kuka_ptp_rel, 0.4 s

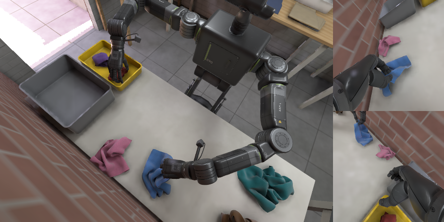R joints 90 93 -79 118 97 -58 6, 396 -369 187, -4 12 -99, 94 35 0, 75, tips 15 1 125, 21 91 126, 4 91 125, -12 92 122, -27 91 108. L joints 86 29 -81 66 101 -59 -33, 612 102 121, 0 -1 -100, -44 90 -1, 1, tips 16 -43 122, 17 -61 126, 5 -58 125, -13 -52 122, -27 -53 109. Torso joints 265. Base. Camera 721 93 892, -38 -20 -90, -59 80 7

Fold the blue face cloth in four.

R: PTP_REL {A1 -0.48, A2 -1.21, A3 -0.48, A4 -1.44, A5 7.67, A6 2.39, A7 4.77}
R: GRIP(75.1)
L: PTP_REL {A1 5.62, A2 1.94, A3 -2.02, A4 5.76, A5 -0.53, A6 -1.35, A7 8.89}
L: GRIP(0.0)
